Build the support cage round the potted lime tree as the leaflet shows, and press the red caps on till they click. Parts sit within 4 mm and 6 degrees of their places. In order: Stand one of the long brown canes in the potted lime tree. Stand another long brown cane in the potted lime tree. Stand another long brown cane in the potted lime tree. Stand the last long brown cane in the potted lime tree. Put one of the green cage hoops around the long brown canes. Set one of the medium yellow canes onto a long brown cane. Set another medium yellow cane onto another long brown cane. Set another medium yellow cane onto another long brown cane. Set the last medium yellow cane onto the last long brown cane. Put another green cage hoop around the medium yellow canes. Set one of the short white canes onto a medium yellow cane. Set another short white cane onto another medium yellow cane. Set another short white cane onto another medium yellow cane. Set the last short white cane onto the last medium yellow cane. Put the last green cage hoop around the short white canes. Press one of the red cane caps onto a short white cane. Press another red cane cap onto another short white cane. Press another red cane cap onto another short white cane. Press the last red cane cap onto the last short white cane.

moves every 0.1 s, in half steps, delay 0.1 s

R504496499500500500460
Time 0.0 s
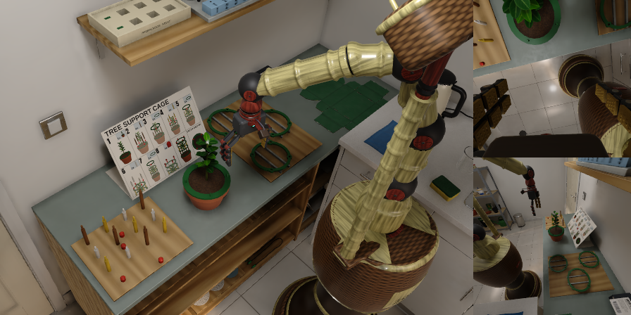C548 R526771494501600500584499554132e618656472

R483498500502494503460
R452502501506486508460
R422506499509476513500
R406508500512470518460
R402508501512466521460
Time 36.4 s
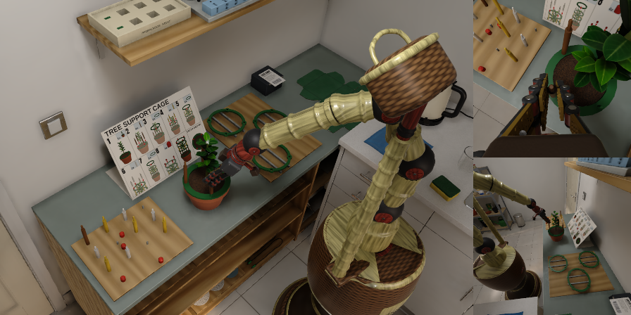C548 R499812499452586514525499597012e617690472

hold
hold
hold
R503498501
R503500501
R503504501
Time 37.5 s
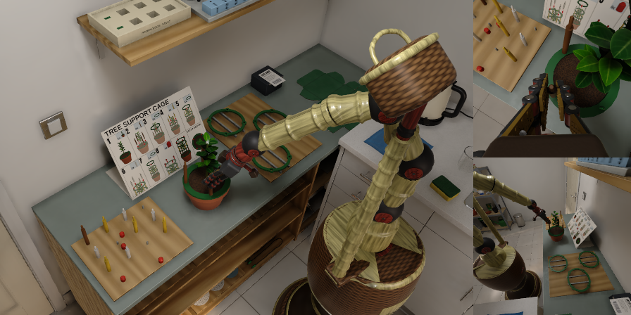C548 R498814499452586514525499597012e615691472

R503508501
R503508501
R504506499
hold
R502496499
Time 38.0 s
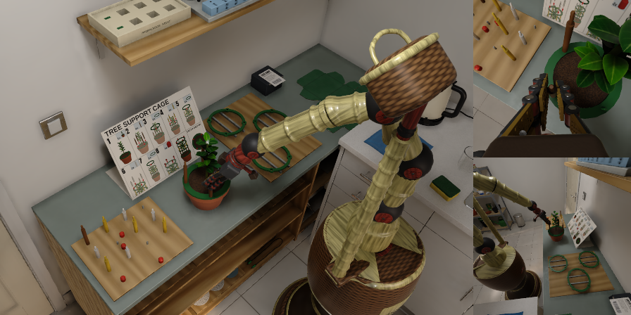C548 R498817499452586514525499597012e613692472

hold
hold
hold
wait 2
R504496499498500501513
hold
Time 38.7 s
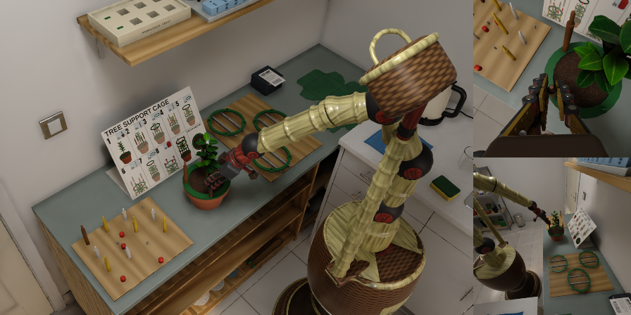C548 R498817499452587514525499597012e613692472

hold
hold
hold
hold
hold
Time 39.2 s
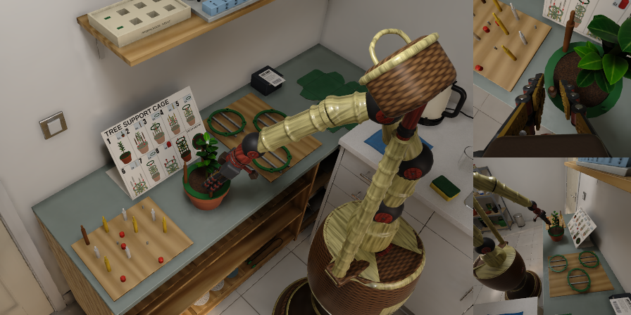C548 R498816499452586513525500597025e614692472

hold
hold
hold
hold
hold
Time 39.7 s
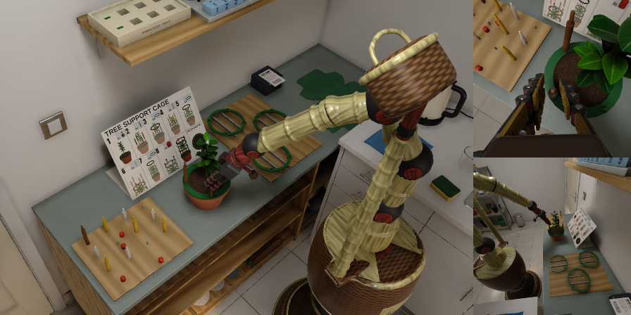C548 R498816499452587513525500597025e613692472

hold
hold
hold
hold
R524484493500500500507
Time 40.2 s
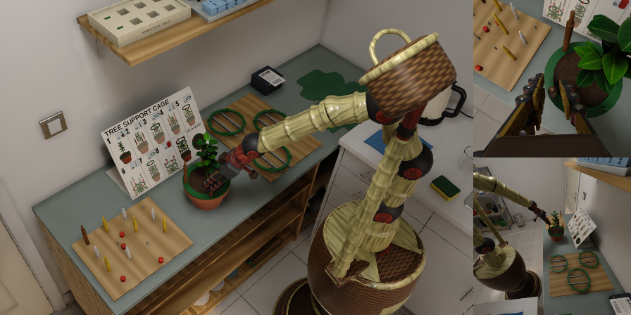C548 R498816499452587513525500597025e613692472

R545470484
R550464471501498502500
R537470458501496502500
R506480448499494503500
R475488442501494504500
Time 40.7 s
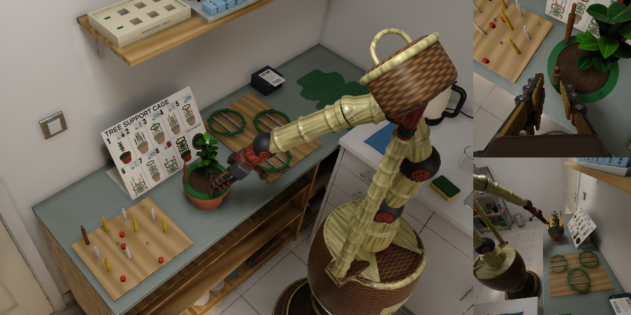C548 R507811493451586513524499597029e624689469

R445494443501492504500
R422498449499492506500
R403498459499492506500
R396500467499492506500
R391498470499492506500
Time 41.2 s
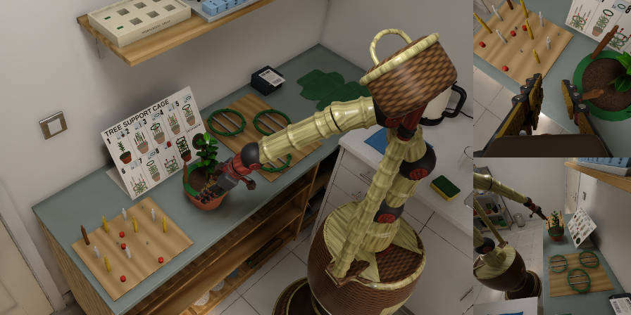C548 R491810481447584510519500598032e614691468

R390500473500494507500
R390500473500494507500
R390502473500492507500
R390504475500492507500
R389508478500494507500
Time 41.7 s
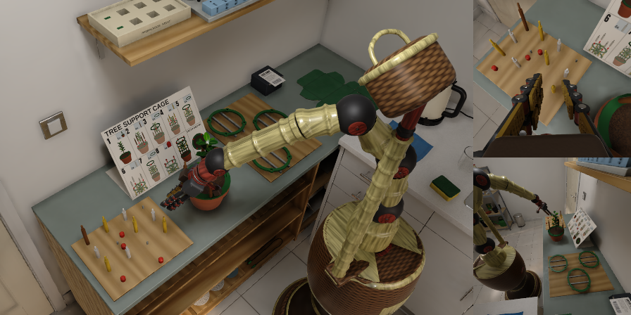C548 R463812474444582507513500599032e592699467

R389508478500494507500
R390510475498492508500
R390514475498492508500
R392518476501492509500
R394518475501492509500
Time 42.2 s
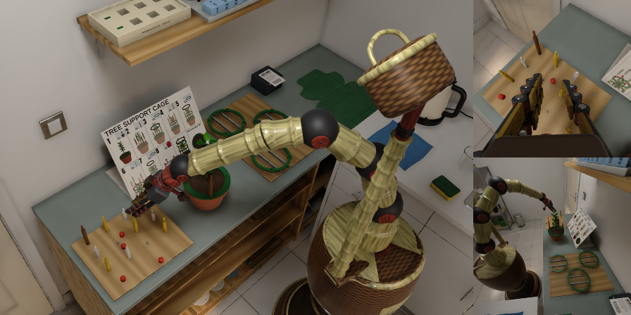C548 R434816468440580503507501600032e571712466

R398518474500494507500
R405516477500494507500
R418514478
R432510481499496506500
R448504484
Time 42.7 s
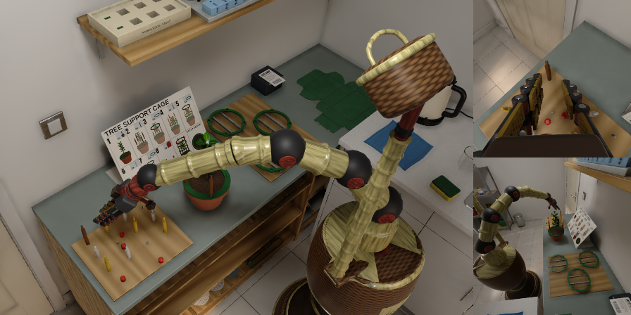C548 R409822462438578501502500600032e552731464

R470500491501498504500
R491496497
hold
hold
hold
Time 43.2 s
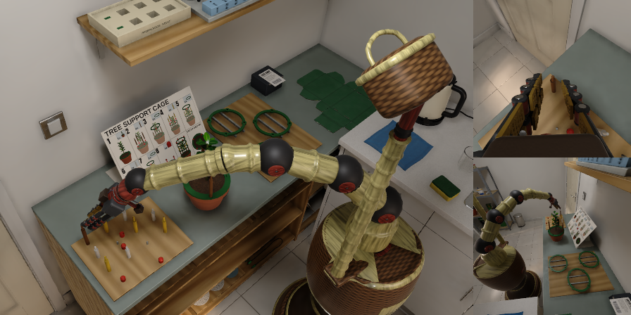C548 R401823460436577500500500600032e547738463

R487520502
R472544502
R465566502
R467562501
R476554500
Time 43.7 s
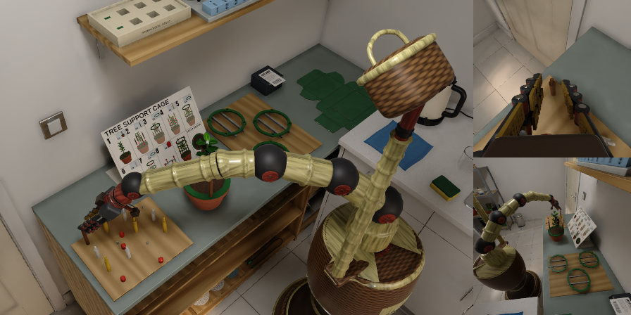C548 R396831460436577500500500600032e542747463

R486544500
R493536500
R497528499
R500514500
hold
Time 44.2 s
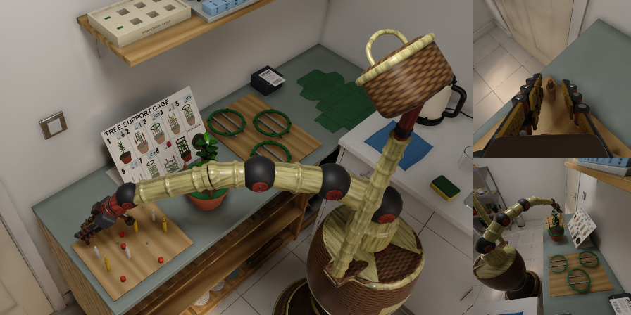C548 R391844461436577500500500600032e537758464

R504496499
hold
hold
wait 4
R506494498500500500468
hold
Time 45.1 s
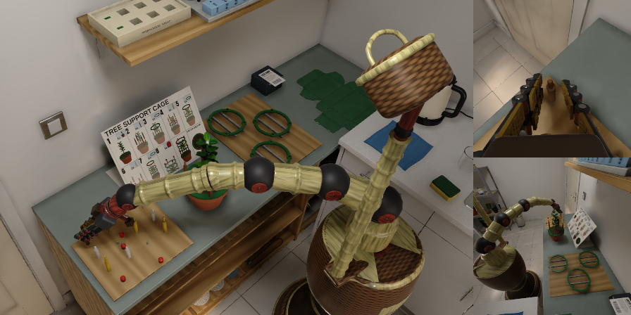C548 R391845460436577500500500600032e537759464

hold
hold
hold
hold
hold
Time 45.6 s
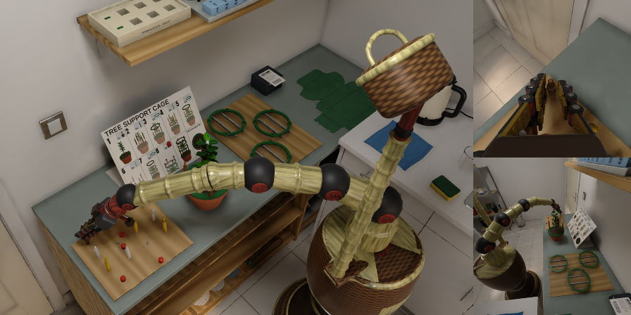C548 R391844460436577500500500600015e537758463

hold
hold
hold
hold
hold
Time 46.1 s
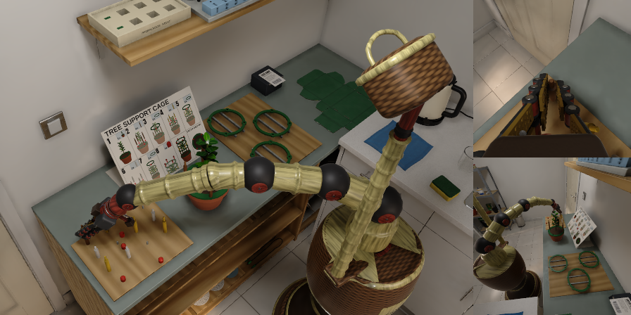C548 R391844460436577500500500600012e537758463

R504474499
R506452501
R514432503
R529432507500504500500
R553434510500508500500
R575438515500512500500
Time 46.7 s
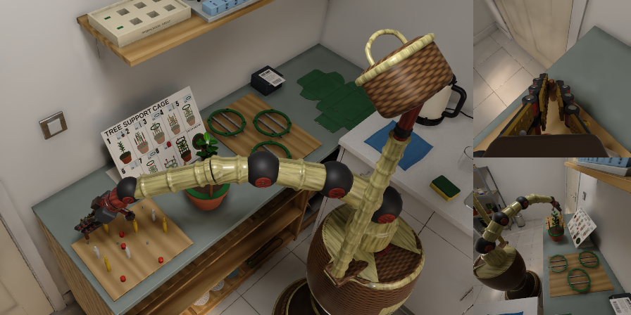C548 R393834461436577500501500600012e540750464

R593440520500514500500
R602448523501516497500
R606456525501516497500
R608460524501516497500
R609464526501514497500
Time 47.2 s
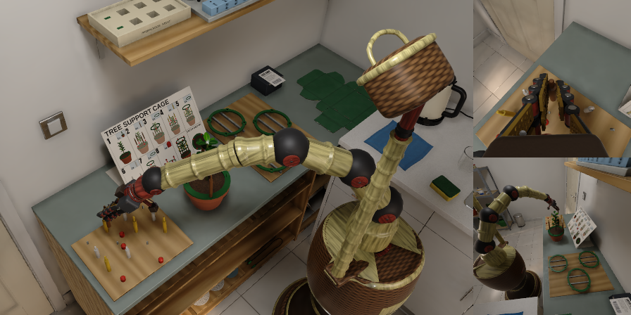C548 R415821466435576508513501599012e558725464

R609462526501514497500
R610466527501516497500
R610466525501516497500
R610468525501516497500
R610468525501516497500
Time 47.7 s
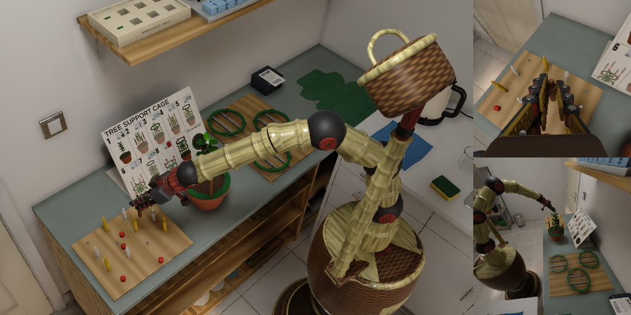C548 R442813472437576516525501597012e579709464

R612470526501516497500
R613470525501516497500
R613472525501516497500
R612472526502516499500
R611476529502516499500
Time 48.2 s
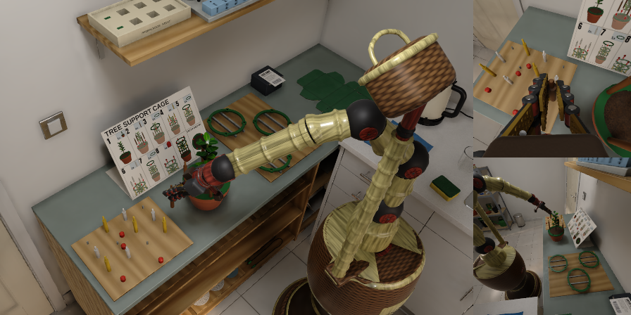C548 R470805478440576523537501593012e603699465

R610478532499516498500
R609482537499518498500
R607486544501518497500
R600494556501518497500
R595502569501518497500e558492504
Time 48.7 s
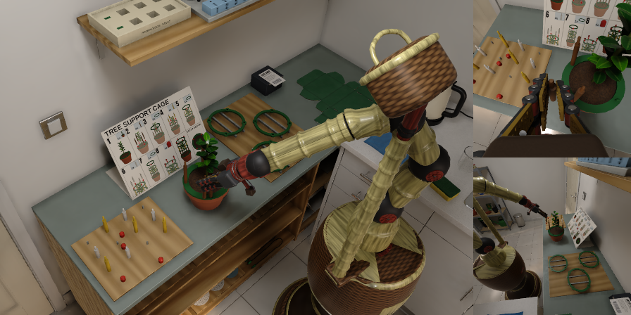C548 R497801486443576531549501587012e627695466

R581514581501518497500e540496502
R565520589502518499500e521502503
R544526591502516499500
R525524587502512499500
R508520577502510499500
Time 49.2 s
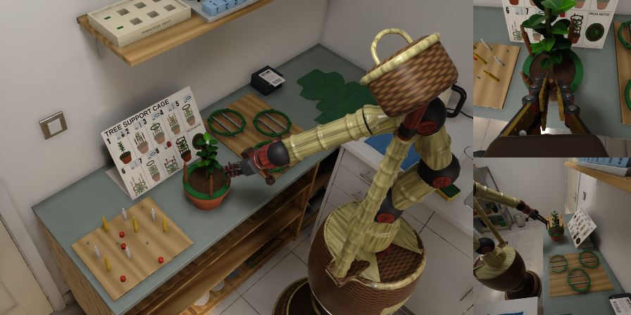C548 R515805506448577538560501580012e638695467

R496518565
R491512552503506501500
R494508538
R498502523
hold
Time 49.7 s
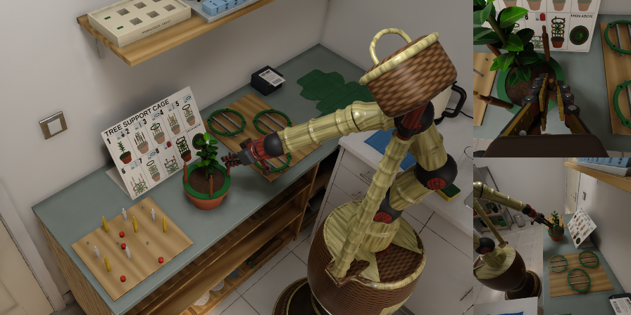C548 R515810521451577542565500576012e632696469

hold
hold
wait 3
R502496499
hold
hold
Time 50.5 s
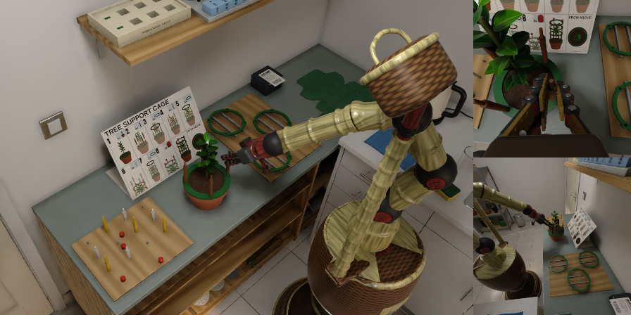C548 R514810522451576542565500576012e631697469

hold
R504500499
R506504501
R506506501
R503506501
R503508498
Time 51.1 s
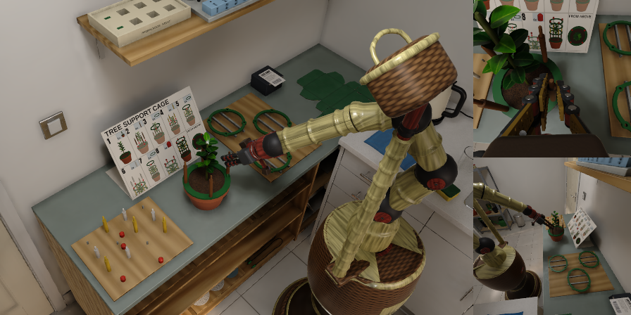C548 R515811522451576542565500576012e631697469

R503508498
R502508499
R503508501
R503510501
R504508499
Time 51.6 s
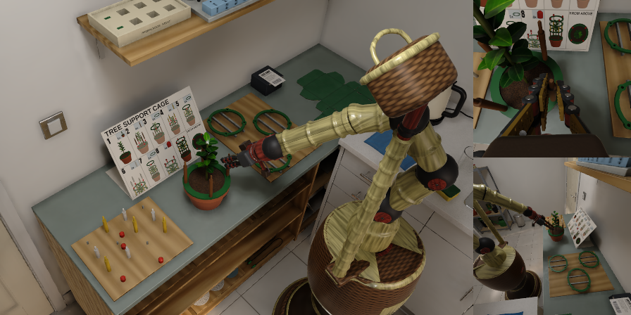C548 R515814522451576542565500576012e630699470

R504506499
R504508499
R503506501
hold
hold
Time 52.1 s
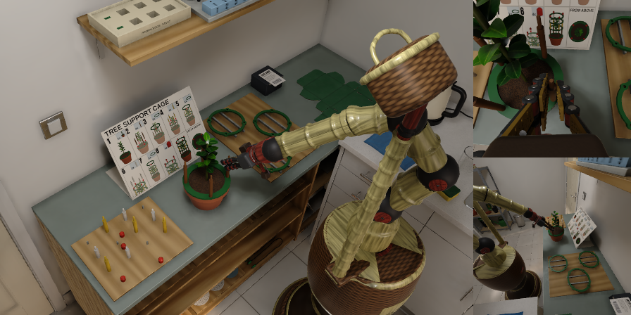C548 R515817522451576542565500576012e629700470

R503496501
hold
hold
hold
R502496499500500500513
hold
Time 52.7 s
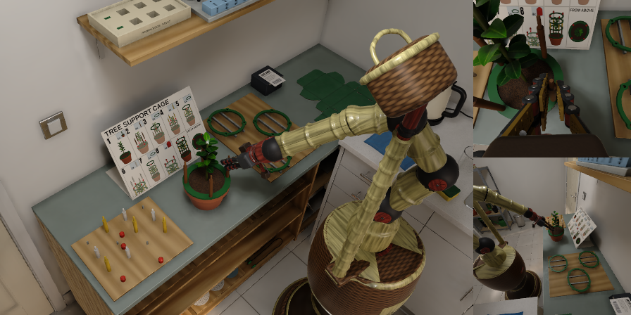C548 R515817522451576542565500576012e629700470

hold
hold
R504496499
hold
hold
